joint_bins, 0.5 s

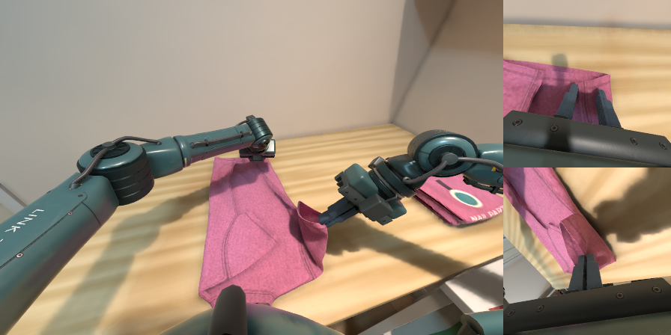R joints 114 80 -112 135 -68 59 -112, 327 -186 881, 8 55 -83, -31 -78 -55, 3. L joints 86 -5 -95 53 58 -63 62, 651 -77 814, 59 -7 -81, -10 -99 1, 31. Torso joints 264. Base. Camera 115 -8 1203, 78 -7 -63, -9 -100 0

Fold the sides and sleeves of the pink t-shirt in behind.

128 128 128 128 128 128 128 12 124 128 127 127 124 132 130 66 128 128 128 128
